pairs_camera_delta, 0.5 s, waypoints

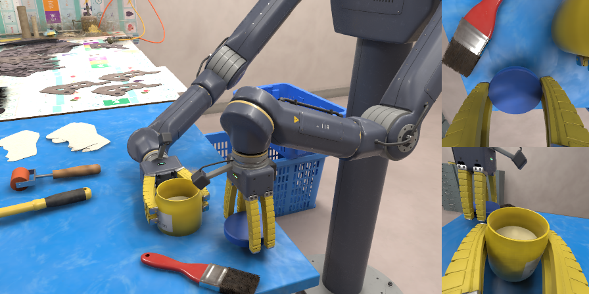R -84 130 840, 41 55 -73, -91 18 -38, 90. L 52 163 788, 1 90 43, -40 -39 83, 87. Camera 523, 0 -90 -44

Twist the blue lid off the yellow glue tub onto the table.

R: position x=+0 y=+0 z=+0 rotation rx=+0.2 ry=+0.0 rz=+0.0 grip=-9 | L: position x=+3 y=+29 z=+12 rotation rx=+0.5 ry=+5.7 rz=+3.2 grip=+20
